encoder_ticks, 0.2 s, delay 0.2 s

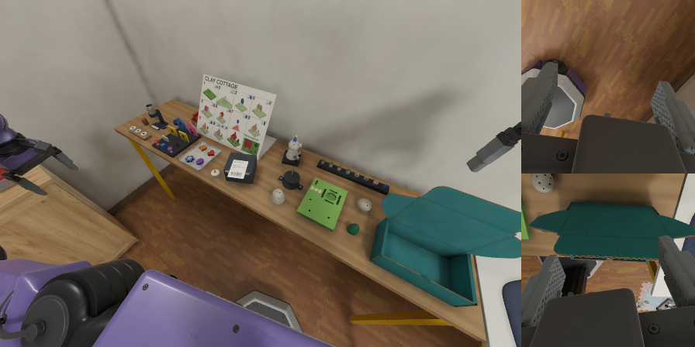R joints 156 -1 -26 77 42 -98 5, 521 -388 1131, 0 0 -100, 0 -100 0, 94. L joints 118 108 87 72 -51 -142 112, 249 750 975, 0 0 -100, 100 8 0, 94. Torso joints 692. Base. Head 18 49. Camera 125 25 1404, 62 21 -76, 32 -95 0
3818,2032,1753,2923,2521,934,2102,94,3389,3276,3043,2872,1473,433,3324,94,692,0,0,2048,2258,2609

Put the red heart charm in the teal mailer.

3820,2032,1753,2925,2520,935,2101,94,3389,3276,3043,2872,1473,433,3324,94,692,0,0,1889,2258,2609
